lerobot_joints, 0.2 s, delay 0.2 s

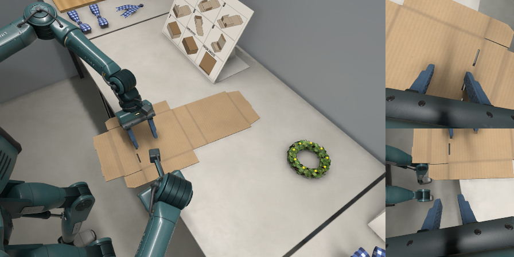R joints 64 65 -62 109 -75 79 -55, 417 -220 930, -3 50 -87, 100 9 1, 32. L joints 97 23 -113 92 -72 47 -27, 473 -11 868, 1 -43 -90, -100 -3 0, 60. Torso joints 356. Base. Camera 338 -531 1616, 31 51 -80, 86 -52 1
{"right_j1.pos": 64.1, "right_j2.pos": 65.3, "right_j3.pos": -62.1, "right_j4.pos": 109.2, "right_j5.pos": -74.7, "right_j6.pos": 79.1, "right_j7.pos": -55.4, "right_grip.pos": 29, "left_j1.pos": 96.5, "left_j2.pos": 22.6, "left_j3.pos": -112.5, "left_j4.pos": 92.0, "left_j5.pos": -72.1, "left_j6.pos": 46.6, "left_j7.pos": -27.4, "left_grip.pos": 55, "t1.pos": 356.1, "forward.pos": 0.0, "left.pos": 0.0, "turn_left.pos": 0.0}

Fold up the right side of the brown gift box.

{"right_j1.pos": 60.9, "right_j2.pos": 65.8, "right_j3.pos": -62.1, "right_j4.pos": 107.6, "right_j5.pos": -72.9, "right_j6.pos": 74.8, "right_j7.pos": -56.7, "right_grip.pos": 23, "left_j1.pos": 96.3, "left_j2.pos": 22.5, "left_j3.pos": -112.6, "left_j4.pos": 91.8, "left_j5.pos": -72.0, "left_j6.pos": 46.8, "left_j7.pos": -27.6, "left_grip.pos": 55, "t1.pos": 355.9, "forward.pos": 0.0, "left.pos": 0.0, "turn_left.pos": 0.0}
